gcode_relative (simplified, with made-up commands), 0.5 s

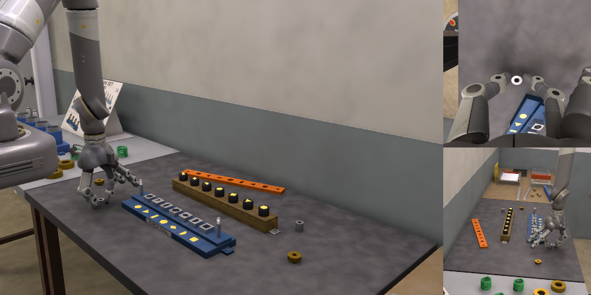R 372 169 877, 0 0 -100, 97 26 0, 19, tips 0 -23 176, 30 125 157, 0 19 178, -30 125 157. Camera -182 -915 1382, 67 69 -29, 71 -70 0

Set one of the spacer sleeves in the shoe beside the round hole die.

G91 G1 X0.0 Y0.0 Z0.0 A0.0 B0.0 C0.0 S1.0
M100 (thumb) 0.0 6.4 -2.9
M100 (index) 0.0 -12.0 9.5
M100 (middle) 0.0 -10.4 -4.6
M100 (ring) 0.0 -12.0 10.0
